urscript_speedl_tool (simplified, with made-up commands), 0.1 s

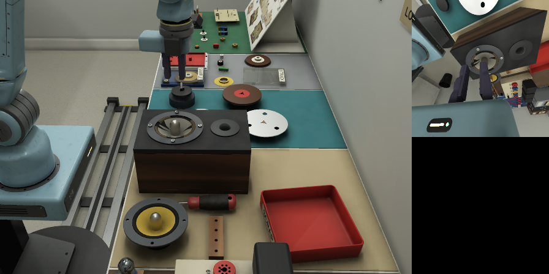R -59 416 790, 2 100 -1, 98 -2 -19, 20. Base. Camera 641, 0 60 80, 100 1 0

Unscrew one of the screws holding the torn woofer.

speedl(in_tool([-0.014, 0.059, 0.072, 0.03, 0.00, 1.64]), a=5)
rq_move(183)
set_base([0.000, 0.000, 0.00])
